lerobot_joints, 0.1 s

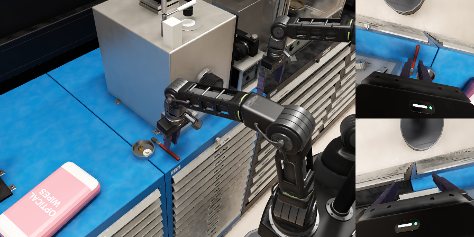R joints -25 3 -12 104 -19 78 18, 433 -198 68, 0 0 -100, 0 100 0, 110. L joints -72 14 -82 101 -4 64 -9, 493 289 61, 18 -1 -98, 1 100 -1, 22. Torso joints 527. Camera -121 838 996, 51 -49 -70, -70 -72 -1
{"right_j1.pos": -25.0, "right_j2.pos": 3.0, "right_j3.pos": -12.2, "right_j4.pos": 104.4, "right_j5.pos": -19.3, "right_j6.pos": 78.0, "right_j7.pos": 17.8, "right_grip.pos": 100, "left_j1.pos": -72.4, "left_j2.pos": 13.7, "left_j3.pos": -82.5, "left_j4.pos": 100.7, "left_j5.pos": -4.4, "left_j6.pos": 64.2, "left_j7.pos": -9.0, "left_grip.pos": 20, "t1.pos": 526.8}

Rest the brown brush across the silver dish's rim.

{"right_j1.pos": -25.0, "right_j2.pos": 3.0, "right_j3.pos": -12.2, "right_j4.pos": 104.4, "right_j5.pos": -19.3, "right_j6.pos": 78.0, "right_j7.pos": 17.7, "right_grip.pos": 100, "left_j1.pos": -66.7, "left_j2.pos": 16.1, "left_j3.pos": -78.6, "left_j4.pos": 101.6, "left_j5.pos": -1.8, "left_j6.pos": 61.4, "left_j7.pos": -10.7, "left_grip.pos": 24, "t1.pos": 526.8}
